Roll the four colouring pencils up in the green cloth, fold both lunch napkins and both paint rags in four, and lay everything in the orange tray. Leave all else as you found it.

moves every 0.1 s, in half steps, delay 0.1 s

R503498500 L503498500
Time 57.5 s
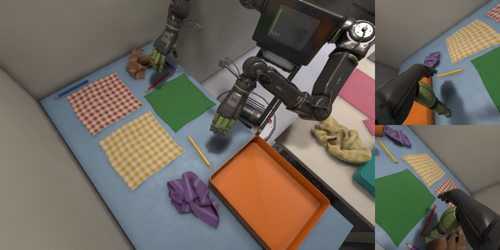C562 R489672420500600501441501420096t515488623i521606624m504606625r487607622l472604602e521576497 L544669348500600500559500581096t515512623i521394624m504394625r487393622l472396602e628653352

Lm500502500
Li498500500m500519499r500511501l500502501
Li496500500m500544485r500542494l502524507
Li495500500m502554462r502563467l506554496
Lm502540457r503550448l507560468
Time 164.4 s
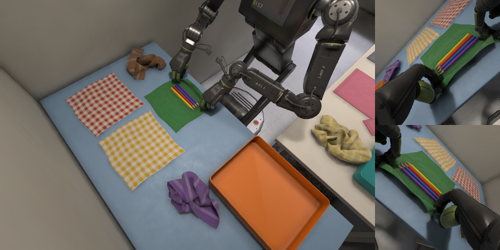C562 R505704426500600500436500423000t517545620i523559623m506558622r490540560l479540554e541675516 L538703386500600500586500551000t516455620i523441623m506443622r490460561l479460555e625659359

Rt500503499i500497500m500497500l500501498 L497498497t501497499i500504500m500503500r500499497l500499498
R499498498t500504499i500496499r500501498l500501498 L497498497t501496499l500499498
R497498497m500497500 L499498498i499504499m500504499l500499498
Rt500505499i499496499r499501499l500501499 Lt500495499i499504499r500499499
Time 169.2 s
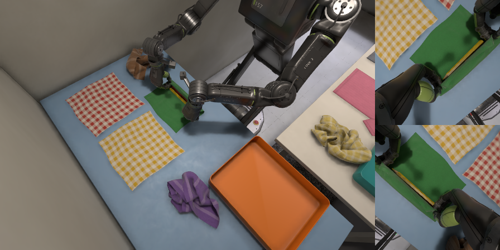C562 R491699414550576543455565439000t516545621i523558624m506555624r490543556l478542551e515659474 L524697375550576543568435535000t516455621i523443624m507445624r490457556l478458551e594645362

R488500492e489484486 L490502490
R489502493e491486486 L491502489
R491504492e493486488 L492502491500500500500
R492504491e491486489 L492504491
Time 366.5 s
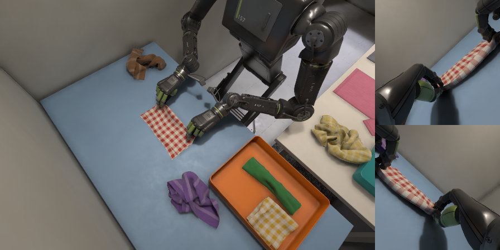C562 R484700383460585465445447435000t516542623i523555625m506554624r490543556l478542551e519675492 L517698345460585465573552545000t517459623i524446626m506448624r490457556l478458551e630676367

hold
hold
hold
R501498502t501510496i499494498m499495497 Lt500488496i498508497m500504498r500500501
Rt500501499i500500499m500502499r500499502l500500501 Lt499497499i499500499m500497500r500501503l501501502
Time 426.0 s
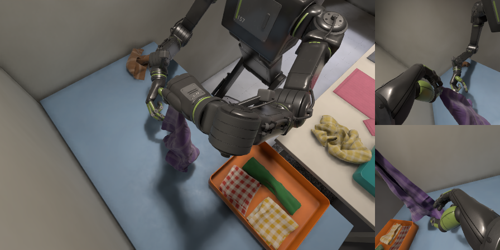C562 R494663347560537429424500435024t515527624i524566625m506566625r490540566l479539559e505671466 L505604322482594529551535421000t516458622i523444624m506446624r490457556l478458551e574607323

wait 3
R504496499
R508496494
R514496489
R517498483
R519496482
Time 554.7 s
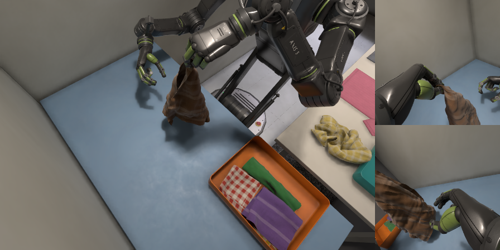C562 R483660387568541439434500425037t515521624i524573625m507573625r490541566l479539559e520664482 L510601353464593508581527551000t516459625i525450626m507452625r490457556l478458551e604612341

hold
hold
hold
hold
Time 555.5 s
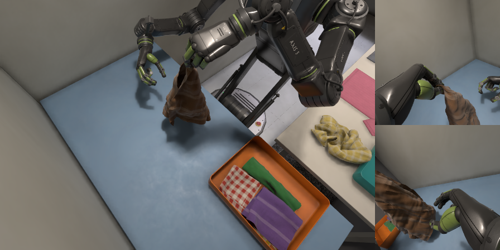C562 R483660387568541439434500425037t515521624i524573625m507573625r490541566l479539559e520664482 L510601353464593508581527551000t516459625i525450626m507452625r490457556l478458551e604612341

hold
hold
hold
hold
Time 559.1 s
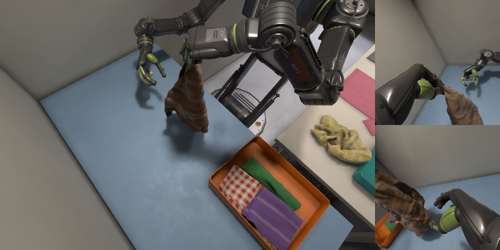C562 R483660387568541439434500425037t515521624i524573625m507573625r490541566l479539559e520664482 L510598353473594522595529490000t516459625i525450626m507452625r490457556l478458551e603610341

L503494500498522501500
L503494500497522500500
L501494502497522500500
L503492500497520500500
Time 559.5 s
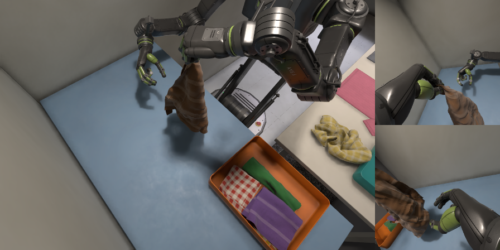C562 R483660387568541439434500425037t515521624i524573625m507573625r490541566l479539559e520664482 L510597353477594525592529474000t516459625i525450626m507452625r490457556l478458551e599608343

L503494500497520500500
L503494500498522501500
L501492502498522501500
L501492502497522500500
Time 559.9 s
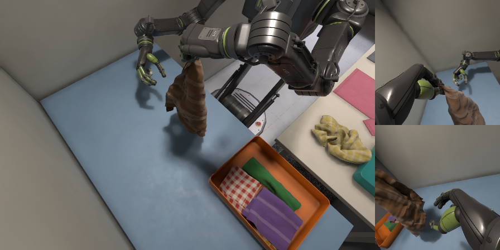C562 R483660387568541439434500425037t515521624i524573625m507573625r490541566l479539559e520664482 L510596353481594527586529459000t516459625i525450626m507452625r490457556l478458551e596604345

L503492500497522500500
L503494500497522500500
L503494500497518500500
L504496502498512501500
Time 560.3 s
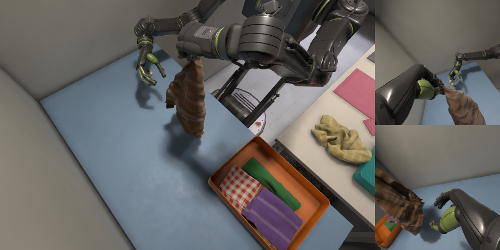C562 R483660387568541439434500425037t515521624i524573625m507573625r490541566l479539559e520664482 L510595352486595528578528444000t516459625i525450626m507452625r490457556l478458551e591598348

L503498503500506500500
hold
hold
hold
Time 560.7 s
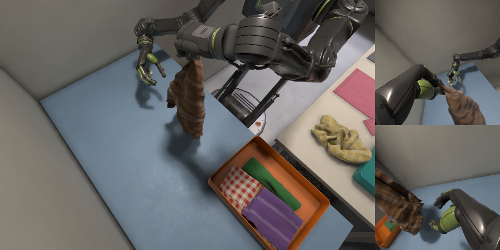C562 R483660387568541439434500425037t515521624i524573625m507573625r490541566l479539559e520664482 L510595353487595528576528441000t515459625i525450626m507452625r490457556l478458551e590596350

hold
hold
hold
hold
hold
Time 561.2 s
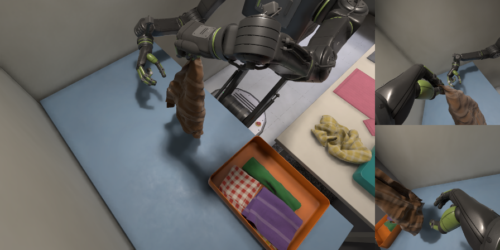C562 R483660387568541439434500425037t515521624i524573625m507573625r490541566l479539559e520664482 L510595353487595528576528441000t515459625i525450626m507452625r490457556l478458551e590596350

hold
hold
hold
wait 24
R502492490498498501500t500503500i500496500m500496500
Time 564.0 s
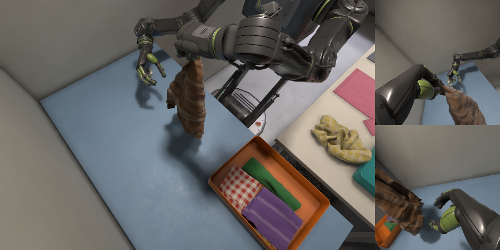C562 R483660387568541439434500425037t515521624i524573625m507573625r490541566l479539559e520664482 L510595353487595528576528441000t515459625i525450626m507452625r490457556l478458551e590596350

R502484480498494501500t501508499i500497500m500497500
R503478469497490500500t500503500i500497500m500497500
R504472461497488500500t501508498i500497499m500497499l500500499
R504470458496488501500t500498500i500499500m500499500l500499500
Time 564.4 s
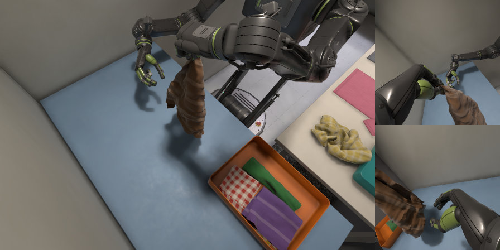C562 R483658383571540442437499422029t515526624i524570625m507570625r490541566l479539559e518661478 L510595353487595528576528441000t516459625i525450626m507452625r490457556l478458551e590596350

R503468456496488501500
R503470456496488501500m500501501l500500501
R501470458497488503500
R504470458497488503500 L504498502
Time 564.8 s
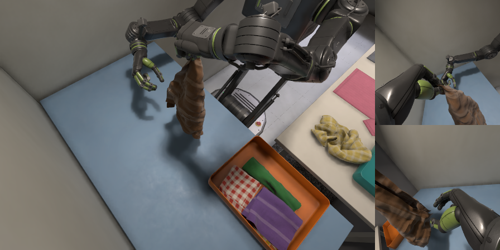C562 R483651373576538448445496417029t515525624i524569625m507569625r490541566l479539560e514653468 L510595352487595528576528441000t515459625i525450626m507452625r490457556l478458551e590596350

R505470459496488501500
R508478465497490500500
R511486473498492501500
R516496482498496501500
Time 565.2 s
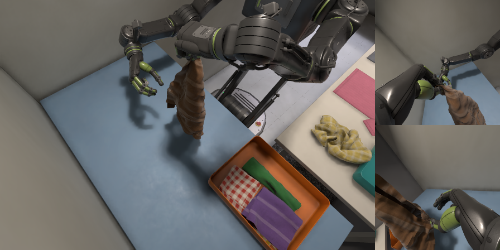C562 R484646364581537454453494412030t515524624i524569625m507569626r490541566l479539560e511643458 L510595352487595528576528441000t515459625i525450626m507452625r490457556l478458551e590596350

R520502489
R519504492500498500500
R519504492
R522506492
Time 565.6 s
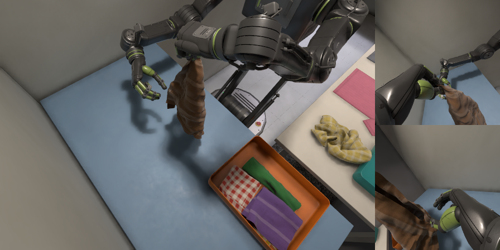C562 R487647361582538456455493411030t515524624i524569625m507569626r490541566l479539560e512642455 L510595352487595528576528441000t515459625i525450626m507452625r490457556l478458551e590596350

R522508492500498500500
R521506494
R521504494
R516504495
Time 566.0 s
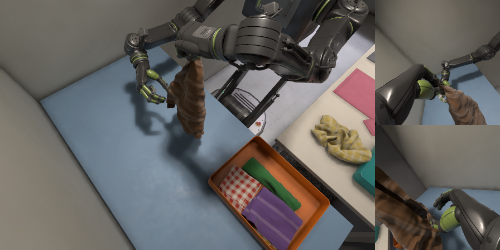C562 R491648358582538457456493410030t515524624i524569625m507569626r490541566l479539560e514644454 L510595352487595528576528441000t515459625i525450626m507452625r490457556l478458551e590596350

R512502495500498500500
R507500499
hold
hold
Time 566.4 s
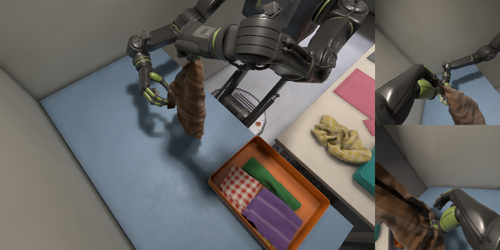C562 R494649357583538458457493410030t515524624i524569625m507569626r490541566l479539560e515644453 L511595352487595528576528441000t515459625i525450626m507452625r490457556l478458551e590596350

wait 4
R503498503
hold
hold
R503496503
Rt500504500i500496500m500495499
R503498500
R500498497t500504500i500496500m500496500
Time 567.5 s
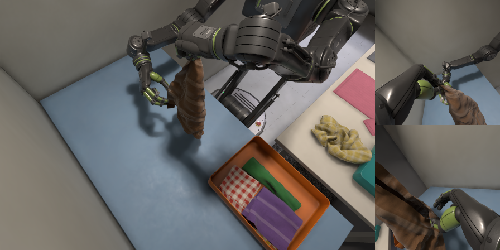C562 R494650357583538458457493410026t515526624i524567625m507567625r490541566l479539560e515645454 L510595352487595528576528441000t515459625i525450626m507452625r490457556l478458551e590596350

R501498492i500499500m500499500l500500499
R501498489t501510498i499495499m499496499r500500498l500500498
R501498489t500502500i500498500m500498500r500499500l500500499
R500500490t500507498i500496499m500496499r500500498l500500498
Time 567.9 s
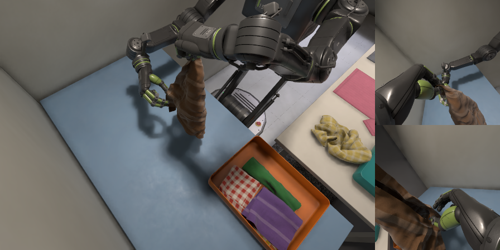C562 R493650355583537458457493410015t516533623i523563625m506563624r490541565l478539559e515643452 L510595352487595528576528441000t515459625i525450626m507452625r490457556l478458551e590596350

R499502493t499496502i501502501m500502501r500500501l500500501
R501504494
R499508496t500496501r500500502
R499508496
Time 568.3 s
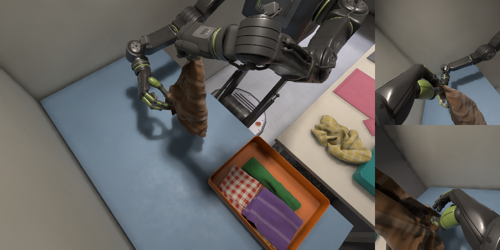C562 R493651353583537458457493410018t515530625i524564626m506564625r490540565l478539559e515640449 L510595352487595528576528441000t515459625i525450626m507452625r490457556l478458551e590596350

R500508497
R499508498
R500506500
R500502500
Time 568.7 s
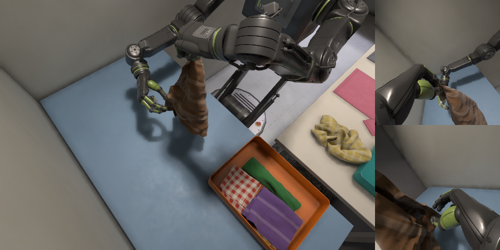C562 R492654351583537458457493410019t515530624i524564626m506564625r490540566l478539560e514637448 L510595352487595528576528441000t515459625i525450626m507452625r490457556l478458551e590596350

R501500502
hold
hold
hold
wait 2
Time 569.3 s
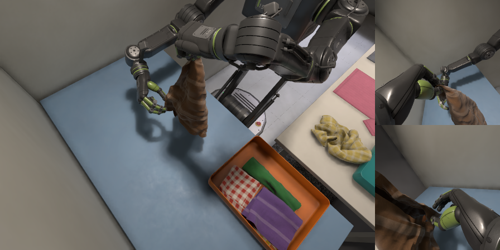C562 R491654351583538458457493410019t515530624i524564626m506564625r490540566l478539560e514635447 L510595352487595528576528441000t515459625i525450626m507452625r490457556l478458551e590596350

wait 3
R505496506
hold
R504498505
hold
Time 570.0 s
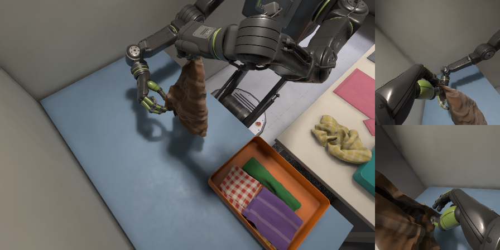C562 R492654351583538458457493410019t515530624i524564626m506564625r490540566l478539560e514636447 L511595352487595528576528441000t515459625i525450626m507452625r490457556l478458551e590596350

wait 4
R505498506500498500500
R508498509
R509496511500496500500
R509498511500494500500
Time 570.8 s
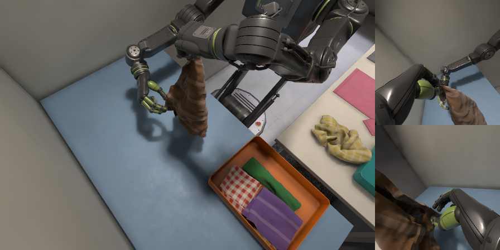C562 R492654352583537459458493410019t515530624i524564626m506564625r490540566l478539560e514637447 L510595352487595528576528441000t515459625i525450626m507452625r490457556l478458551e590596350

R508496509
R510498510500496500500
R509498511500496500500
R508496509500496500500
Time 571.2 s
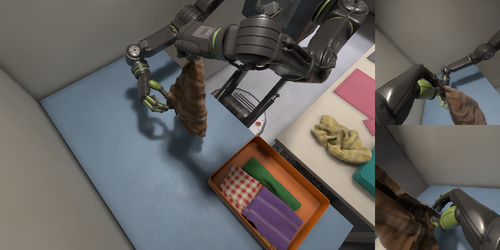C562 R493655353584537462461493408019t515530624i524564626m506564625r490540566l478539560e514637448 L510595352487595528576528441000t515459625i525450626m507452625r490457556l478458551e590596350

R506498508
hold
hold
hold
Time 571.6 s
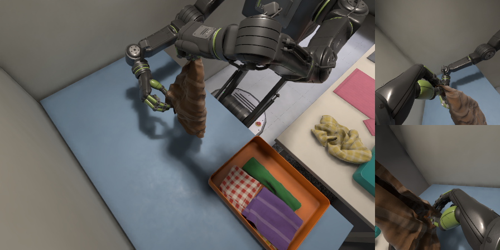C562 R494655354585537463463493407019t515530624i524564626m506564625r490540566l478539560e514637448 L510595352487595528576528441000t515459625i525450626m507452625r490457556l478458551e590596350

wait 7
R504496505t500502499i499497499m500499499
R505496506t501509498i499494498m500495498r500500498l501500498
R505498509t500504500i500495500m500495500r499500500l501500500
R505498509m500497501
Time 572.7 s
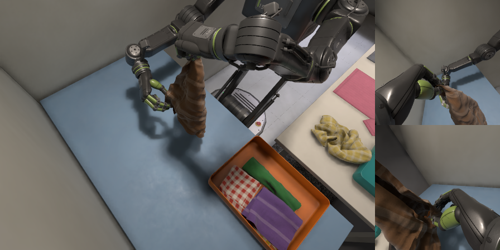C562 R494654354585537463463493407014t515533623i523561625m506562624r490540566l478539559e515638448 L510595352487595528576528441000t515459625i525450626m507452625r490457556l478458551e590596350

Rt499500501i500498501m500497501r500500501l500500501
R504496505t499502501i500495500m500496500
Rt500503501i500494500m500495500
Rt500504500i500494500m500495500
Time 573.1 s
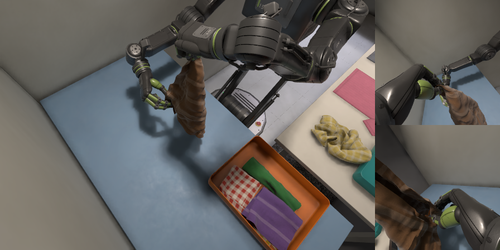C562 R495655355585537463463493407007t515536624i524557626m506557625r490540566l479539560e515639449 L510595352487595528576528441000t515459625i525450626m507452625r490457556l478458551e590596350

Rt500505500i500494500m500495500
Rt500505500i500494499m500495500
Rt500506500m500495500
Rt500508499m500494499
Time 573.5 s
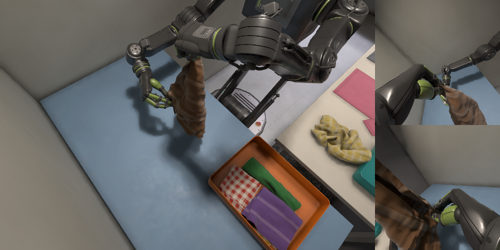C562 R495655355585537463463493407000t515539625i524551626m506552626r490540566l479539560e515639449 L510595352487595528576528441000t515459625i525450626m507452625r490457556l478458551e590596350

Rt501513496i498493498m500494497r500500499l500500499
Rt502523490i496488495m499489493r500500497l500500497
Rt504531486i494485493m498485491l501500497
Rr500500497
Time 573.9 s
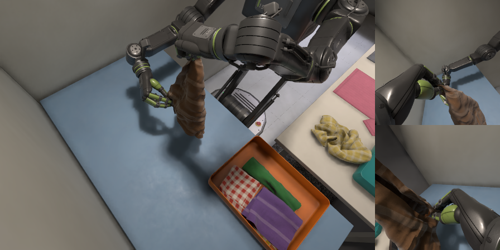C562 R495655355585537463463493407000t514540626i525549625m507551627r490540565l478539558e515639449 L510595352487595528576528441000t515459625i525450626m507452625r490457556l478458551e590596350

Rr500500497l501501498
Rt504529487l501501498
Rr500500497l500500498
Rl500500498
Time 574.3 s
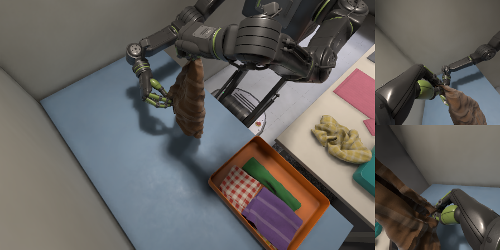C562 R495655355585537463463493407000t513541625i524547625m506551626r490540561l479540555e515639449 L510595352487595528576528441000t515459625i525450626m507452625r490457556l478458551e590596350

R501494504500498503500r500501497l500500498 L507500505497502503500
R499490506501498507500l500501498 L514502507494504505500
R496484508503498510500r500501498l500501498 L519504508489506509500
R496482511503496513500 L522506511486508511500
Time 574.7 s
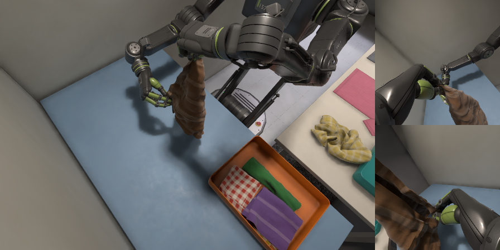C562 R494654356584540464464493407000t513541625i524547625m506551626r490541558l479540552e514639449 L512595353485596525574528439000t516459625i525450626m507452625r490457556l478458551e591598349

R495478509501496514500r499501499l500501499 L524506511485510513500
R493478511503496513500 L526506513486510511500
R493478511503496513500r500501499 L523506512486510511500
R494478508503496516500r500501499 L523506512485510513500
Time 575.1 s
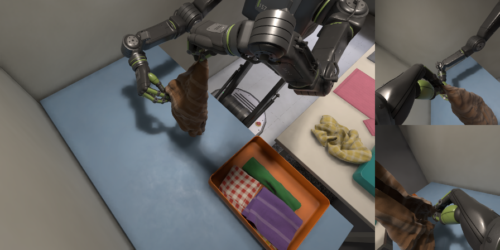C562 R492650358581550468468492406000t513541625i524547625m506551626r490542557l478542551e512636450 L517597354477596515567527431000t516459625i525450626m507452625r490457556l478458551e595604345

R494480508503496516500 L524508511485510513500
R495480509503498513500 L524508511486510511500
R495480509503498513500 L523508512486510511500e524516488
R493480511503496513500r500501500 L523508512486508511500e524516488
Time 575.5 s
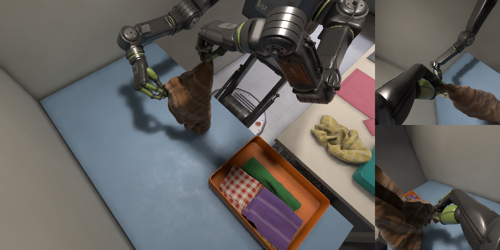C562 R490646359576559471471490405000t513541625i524547625m506551626r490542556l478542551e510633450 L521599356469595506559524423000t516459625i525450626m507452625r490457556l478458551e600609343

R493480511503496513500 L523508512486508511500
R495478509504496515500 L522508511485510513500
R496478508503496516500 L522508511485510513500
R496478508501496514500 L522508511486510511500
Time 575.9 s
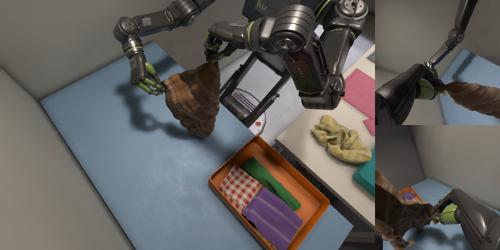C562 R488643361570567475475490404000t513541625i524547625m506551626r490543556l478542551e508630451 L525601358460592497552520417000t516459625i525450626m507452625r490457556l478458551e605614340

R496480508503496513500 L522510511486510511500
R496478508503496513500 L522510511486510511500
R498478510501496514500 L519510510487510513500
R498478510501498514500 L519512510489510514500
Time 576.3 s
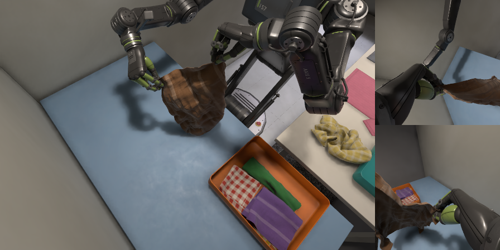C562 R486639362563575479479490403000t513541625i524547625m506551626r490543556l478542551e507627450 L529604359451587491544515411000t516458625i525450626m507452625r490457556l478458551e610618339

R498478510501498514500 L519512510491512515500
R499478508500496516500 L520510509493512516500
R499478508500496516500 L520512509493512516500
R499478508500498516500 L518512509493512516500
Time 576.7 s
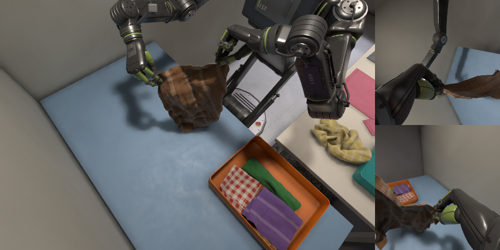C562 R485635363554582481483488402000t513542625i524547625m506551626r490543556l478542551e506625451 L533606361440580490534514407000t516458625i525450626m507452625r490457556l478458551e616624338

R499478508499498514500 L518514509493512516500
R498478510499498514500 L518514509493512516500
R498478510500496516500 L516514507493512516500
R499476508500496516500 L515514509493512516500
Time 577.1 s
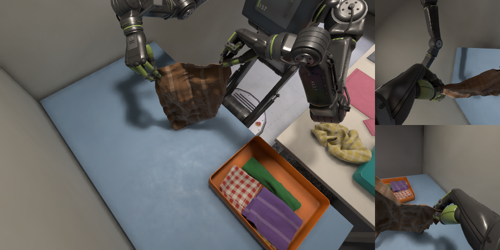C562 R484631365545587481486486402000t513542625i524547625m506551626r490543556l478542551e505624452 L536610362430571491524512404000t516458625i525450626m507452625r490457556l478458551e622630339

R501476507499498514500 L516516510491512515500
R501478507499498514500 L515514509493512516500
R501478507500496516500 L515514509494512515500
R500476510500496516500 L515516509493512516500
